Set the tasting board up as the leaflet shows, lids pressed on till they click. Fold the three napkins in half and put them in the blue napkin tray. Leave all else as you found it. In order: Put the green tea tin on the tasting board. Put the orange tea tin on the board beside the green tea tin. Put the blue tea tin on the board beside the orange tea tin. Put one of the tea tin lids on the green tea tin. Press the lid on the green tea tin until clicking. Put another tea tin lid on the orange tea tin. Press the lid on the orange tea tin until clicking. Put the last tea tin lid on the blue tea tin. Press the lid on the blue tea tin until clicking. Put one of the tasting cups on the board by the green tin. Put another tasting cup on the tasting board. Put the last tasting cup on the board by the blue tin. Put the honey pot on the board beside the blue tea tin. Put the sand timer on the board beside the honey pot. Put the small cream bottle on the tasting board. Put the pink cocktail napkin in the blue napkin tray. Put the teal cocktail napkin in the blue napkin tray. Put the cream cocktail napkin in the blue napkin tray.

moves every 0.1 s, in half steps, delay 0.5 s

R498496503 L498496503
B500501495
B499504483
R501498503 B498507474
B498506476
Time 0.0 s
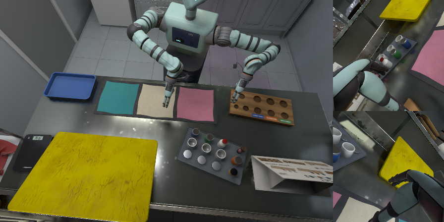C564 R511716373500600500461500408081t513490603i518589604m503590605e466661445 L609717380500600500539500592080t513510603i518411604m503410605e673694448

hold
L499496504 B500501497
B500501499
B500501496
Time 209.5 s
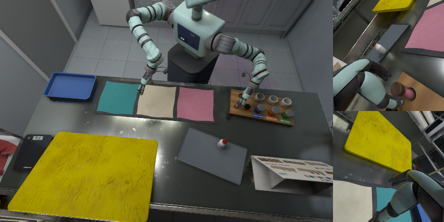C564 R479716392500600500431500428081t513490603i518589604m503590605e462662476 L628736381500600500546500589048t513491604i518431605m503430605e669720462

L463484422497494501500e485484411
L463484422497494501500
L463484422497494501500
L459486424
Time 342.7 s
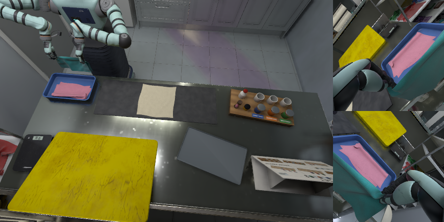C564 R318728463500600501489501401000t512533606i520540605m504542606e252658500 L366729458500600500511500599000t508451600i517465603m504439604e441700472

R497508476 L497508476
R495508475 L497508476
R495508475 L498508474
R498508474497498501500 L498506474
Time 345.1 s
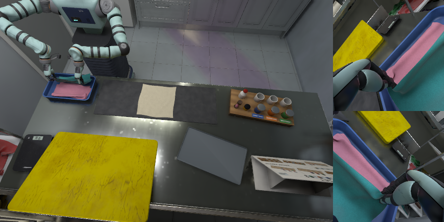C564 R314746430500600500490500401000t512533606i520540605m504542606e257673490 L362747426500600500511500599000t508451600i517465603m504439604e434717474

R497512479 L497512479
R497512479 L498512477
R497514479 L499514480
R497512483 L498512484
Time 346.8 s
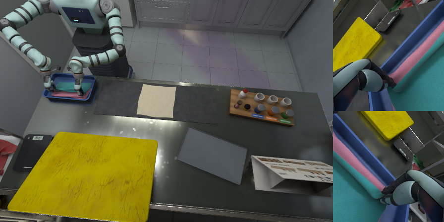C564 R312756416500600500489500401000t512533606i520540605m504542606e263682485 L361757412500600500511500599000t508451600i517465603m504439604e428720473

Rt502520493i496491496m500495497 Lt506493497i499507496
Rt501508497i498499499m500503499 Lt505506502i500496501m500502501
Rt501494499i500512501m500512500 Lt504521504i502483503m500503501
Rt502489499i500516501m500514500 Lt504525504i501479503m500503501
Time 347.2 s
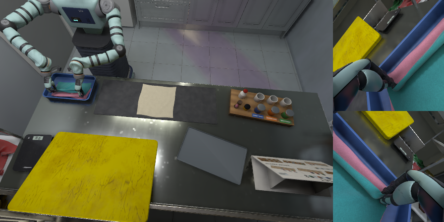C564 R312757416500600500489500401000t512533606i520540605m504542606e263683485 L361757412500600500511500599000t508451600i517465603m504439604e428720473

Rt502487499i499517499m500512500 Lt504524503i501480502
Rt500492499i499509499m500505500 Lt502513501i500490500
Rt500497500i500502500 Lm500501500
hold
hold
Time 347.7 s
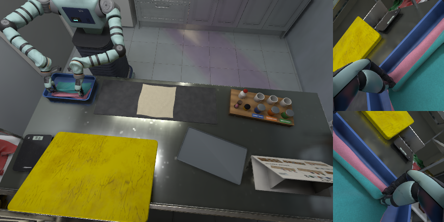C564 R312757416500600500489500401003t512532605i518546606m504549605e263683485 L361757412500600500511500599000t509460602i518458604m504442605e428720473

hold
R500496500 L498496499
R499496497501498498500 L497496493499500502500
R499494494 L497496491
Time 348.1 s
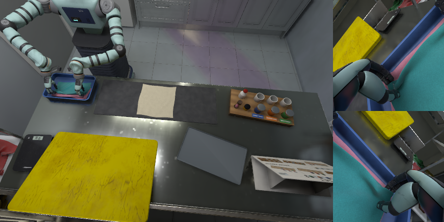C564 R312757416500600500489500401023t513521605i518557606m503557606e263683485 L361757412500600500511500599022t513478604i518443605m504443605e428720474

R499492494 L496496488
R499492494 L497496486500500500500
R500490493 L499494487
R500488493 L499492490
R499488494 L500488493
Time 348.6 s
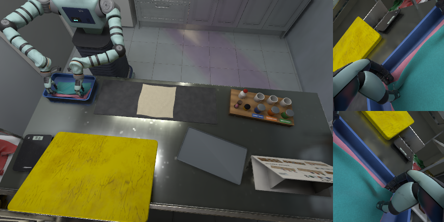C564 R312757415501600500490501401023t513521605i518557606m503557606e264683485 L360757410499600500511500599022t513478604i518443605m504443605e427720473

R498484496 L501482496
R497476498 L502474501
R496466502 L504464505
R497460508 L507454512
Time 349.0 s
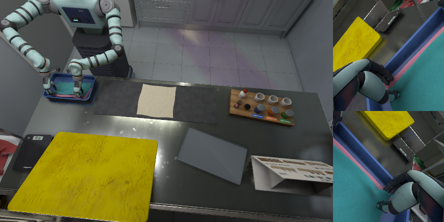C564 R312756413501600501490501401023t513521605i518557606m503557606e264683485 L360757407499600500511500599022t513478604i518443605m504443605e425719472

R499452516 L508446520
R499448526 L508444527
R500448536 L509446537
R500448543 L510448543
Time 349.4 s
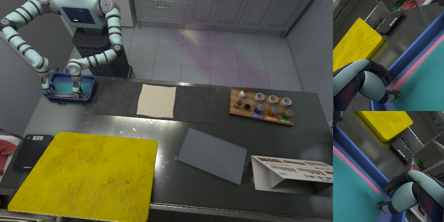C564 R311752412501600500490501401023t513521605i518557606m503557606e264680485 L360753406499600500511500599022t513478604i518443605m504443605e425716471

R499454545 L511454541
R499462540 L509462540
R502472530502500501500 L506472531
R503484521 L503482521
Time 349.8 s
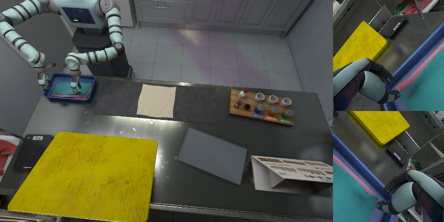C564 R311742416501600500490500401023t513521605i518557606m503557606e260673489 L361742411499600499511501599022t513478604i518443605m504443605e429713471

R501492513 L501490513
hold
hold
hold
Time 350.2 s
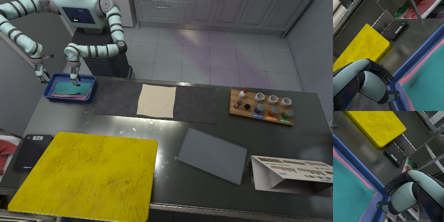C564 R311733425501600500490500401023t513521605i518557606m503557606e256666493 L363733419499600499511501599022t513478604i518443605m504443605e433710471

B500502500
B500506500
B500513500
B500521500
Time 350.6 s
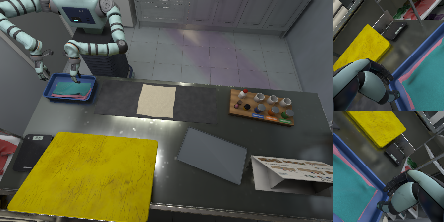C564 R311732427500600501490501401023t513521605i518557606m503557606e256666493 L364732421499600500511500599022t513478604i518443605m504443605e433709471

B500528500
R509494501 B500534500
B501541500
B501546500
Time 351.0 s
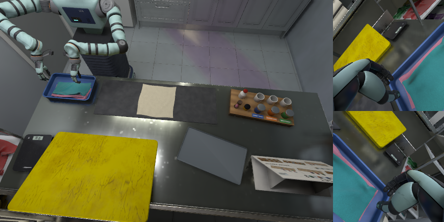C564 R313732426501600501490501401023t513521605i518557606m503557606e259666493 L365732421500600500511500599022t513478604i518443605m504443605e436709471

B500551500
B500556500
B501561500
B501564500
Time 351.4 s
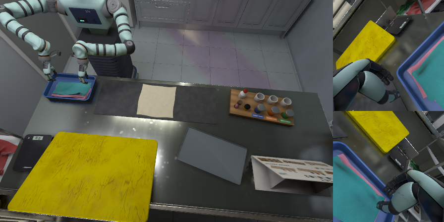C564 R328732425500600501490501401023t513521605i518557606m503557606e274665491 L381732419500600500511500599022t513478604i518443605m504443605e451709469

R504498501 B501567500
B501569500
B500570500
B500571500
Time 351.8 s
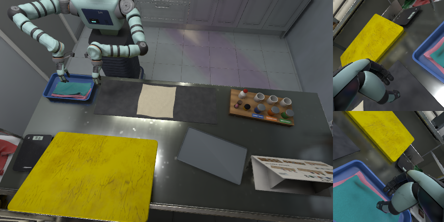C564 R352732422500600501490501401023t513521605i518557606m503557606e298665488 L405732416500600500511500599022t513478604i518443605m504443605e475709466

B501571500
B501570500
B500569500
L499498502 B500567500
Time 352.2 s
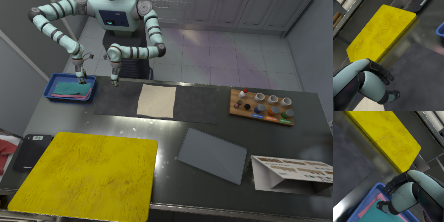C564 R383732418500600501490501401023t513521605i518557606m503557606e328666485 L435732412499600500511500599022t513478604i518443605m504443605e505709463

B501564500
B501560500
B501556500
B500551500
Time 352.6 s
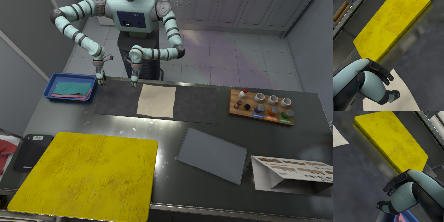C564 R414732414500600501489501401023t513521605i518557606m503557606e359666481 L466732409499600500511500599022t513478604i518443605m504443605e536709459

B500546500
B500541500
B501535500
B501528500
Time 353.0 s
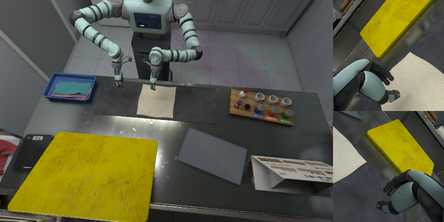C564 R441732411500600501489501401023t513521605i518557606m503557606e385666478 L493732406499600500511500599022t513478604i518443605m504443605e563709456

B500521500
B500514500
B500507500
hold
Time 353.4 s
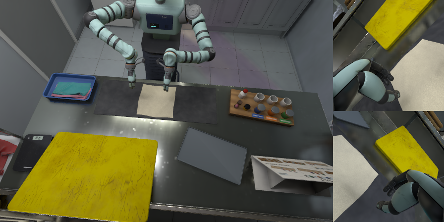C564 R459732409500600501489501401023t513521605i518557606m503557606e403666476 L512732404499600500511500599022t513478604i518443605m504443605e581709454

hold
hold
hold
hold
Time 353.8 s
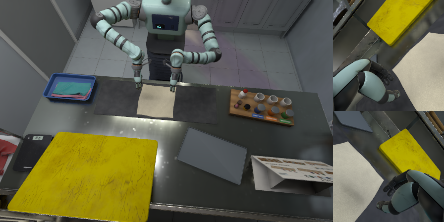C564 R466732408500600501489501401023t513521605i518557606m503557606e410666475 L518732403499600500511500599022t513478604i518443605m504443605e587709453

R503502499t500498500i500502500m500502500 L503502499t500503500i500497500m500496500
R502510497t500493500i500508500m500508500 L499510497t500509500i500491500m500491500
R500518493t500487500i500513500m500513500 L497518493t500514500i499486500m500486500
R499524490t500487500i500513500m500513500 L498524489t500513500i499488500m500488500
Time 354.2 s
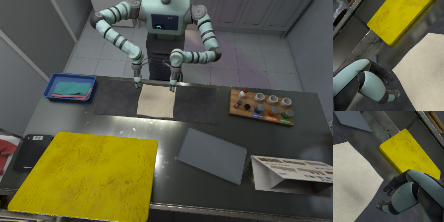C564 R465732408500600501489501401023t513521605i518557606m503557606e410666475 L517732403500600500511500599022t513478604i518443605m504443605e588709453

R502530487 L497530486
R503536485 L497536486i500497500
R503538485 L497538483
R503538485 L497538483
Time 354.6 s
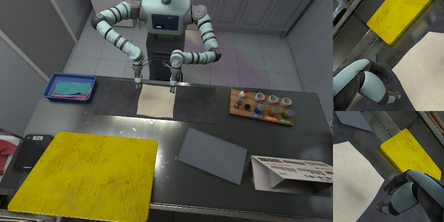C564 R466735407500600501489501401036t513515605i518564606m503564606e411667474 L518735402499600500511500599038t512486605i518435605m504435605e587711453

R502538487497500501500 L497538486
R502540489 L498538489
R501540491 L498538492
R502538497 L501540496
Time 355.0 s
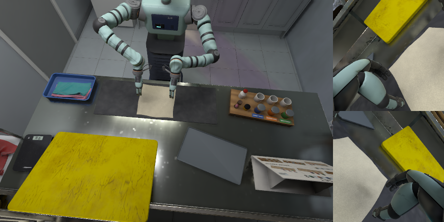C564 R466743404500600501490501401053t513507605i518572606m503572606e413673471 L517743398500600500511500599054t512494605i517428605m503428605e585715454

R500532500 L500534500
R501524503 L501524503
R501518503 L501518503
R501512503 L501512503
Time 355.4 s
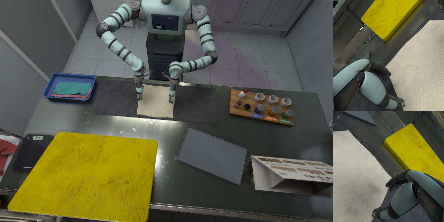C564 R466752400500600500490500401053t513507605i518572606m503572606e416679469 L516752395500600500511500599054t512494605i517428605m503428605e584719455

L501504503
hold
hold
R499498502 L501498503
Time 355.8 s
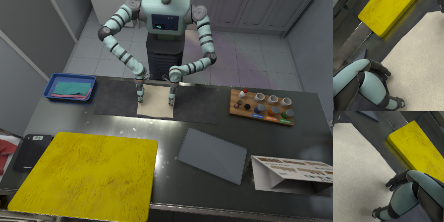C564 R466759400500600500489500401053t513507605i518572606m503572606e417683468 L516759394500600500511500599054t512494605i517428605m503428605e583722456

R499502502
R501506503 L499500502
R501506503 L499500502
R501506503m500501500 L501500503
hold
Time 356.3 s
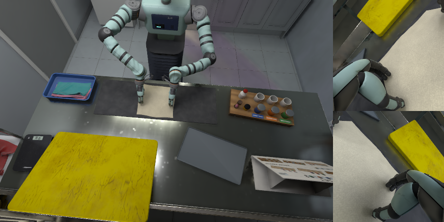C564 R466760400500600500490500401053t513507605i518572606m503572606e417684468 L516760394499600500511500599054t512494605i517428605m503428605e583722457

Ri500500499 L500500500
Rt500499499i500500499 L500502500
hold
hold
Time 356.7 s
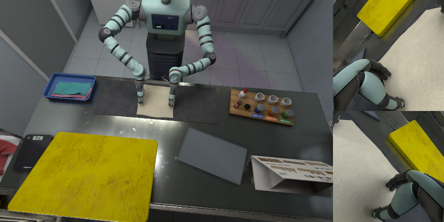C564 R466761400500600499490499401053t513507605i518572606m503572605e417684468 L516761394499600500511500599054t512494605i517428605m504427605e583723457

R501506503t500499500 L500504500
Rm501501501 Lt500499500
L501502503m500499501
Lt501499500
Rt500498501 Lt501499500
